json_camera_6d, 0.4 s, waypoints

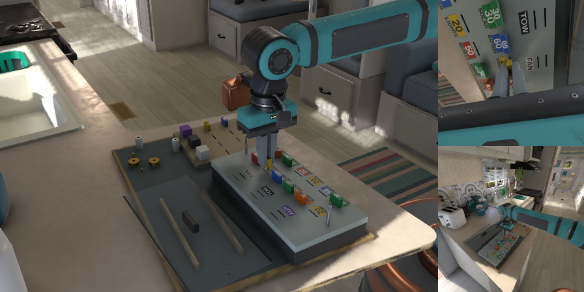R 97 25 961, 3 86 51, -88 26 -39, 7. Camera 608, -3 -86 -51
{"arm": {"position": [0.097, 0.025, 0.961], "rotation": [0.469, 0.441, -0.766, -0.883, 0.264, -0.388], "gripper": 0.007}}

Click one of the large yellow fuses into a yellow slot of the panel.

{"arm": {"position": [0.097, 0.032, 0.965], "rotation": [0.468, 0.442, -0.765, -0.883, 0.263, -0.389], "gripper": 0.000}}
